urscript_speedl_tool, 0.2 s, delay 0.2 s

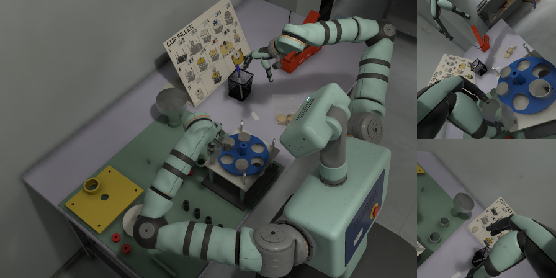R 151 898 1004, 0 100 0, -78 0 62, 81, tips 13 -10 103, 18 89 104, 3 90 105. L 8 989 780, -1 100 -1, -30 -1 -95, 25, tips 13 -12 104, 13 -63 105, 6 -38 53. Base. Camera 1993, -1 78 63, 100 1 0

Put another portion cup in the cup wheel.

speedl(in_tool([0.000, 0.000, 0.000, 0.00, 0.00, 0.00]), a=5) # right
rq_move(0) # right
set_thumb([0.000, 0.000, 0.000]) # right
set_index([0.000, 0.000, 0.000]) # right
set_middle([0.000, 0.000, 0.000]) # right
speedl(in_tool([0.194, -0.133, 0.025, -0.04, -0.01, -0.63]), a=5) # left
rq_move(223) # left
set_thumb([0.000, 0.000, 0.000]) # left
set_index([0.000, 0.000, 0.000]) # left
set_middle([0.000, 0.000, 0.000]) # left
set_base([0.000, 0.000, 0.00])
